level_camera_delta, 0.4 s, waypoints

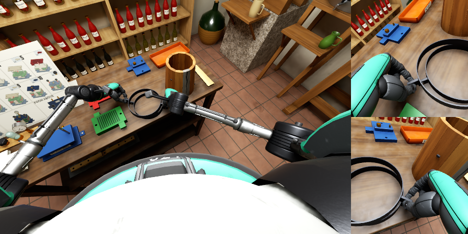R -54 574 372, -33 94 4, 13 0 99, 0, tips 16 41 124, 16 59 125, 7 45 63, -10 43 56, -22 42 51. L -252 577 399, 33 94 -5, -13 0 -99, 0, tips 15 -40 124, 16 -58 125, 7 -45 62, -10 -43 56, -22 -42 51. Base. Head -8 62. Camera 1458, 0 89 46, 100 0 0

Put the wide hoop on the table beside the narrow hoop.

R500501500500500500513t499485500i500512500m500501504r500500503l500499501 L500500500500500500513t500514500i499488500m500500502r500501502l500501501 B500500500
